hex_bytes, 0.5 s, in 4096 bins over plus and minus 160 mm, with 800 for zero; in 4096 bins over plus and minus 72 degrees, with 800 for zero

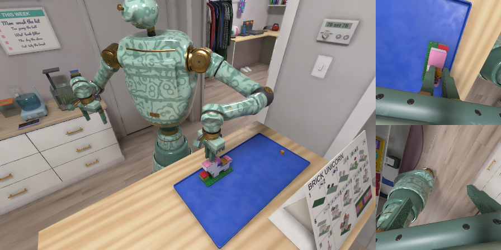R -538 538 796, 1 100 3, -95 0 32, 110. L 75 542 498, 0 100 -1, -57 1 82, 14. Base. Camera 686, -2 60 80, 100 3 0

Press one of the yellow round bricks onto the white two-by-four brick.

8008008008008008000008188087D68027FE800C217FC800802
